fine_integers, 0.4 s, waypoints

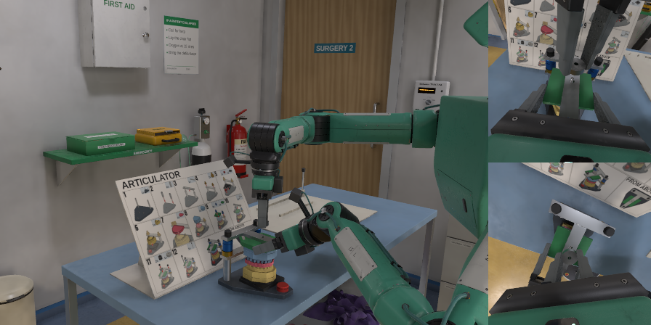R 597 26 177, 0 0 -100, -4 -100 0, 27. L 576 39 121, 71 -49 -50, -57 -82 0, 86. Base. Camera 537 1056 540, 10 -97 -21, -99 -11 3
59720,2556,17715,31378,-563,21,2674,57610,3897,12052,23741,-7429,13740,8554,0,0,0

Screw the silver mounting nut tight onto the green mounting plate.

59704,2341,17624,31391,-583,27,14,57506,3784,12157,23753,-7410,13730,7553,-4,-10,3
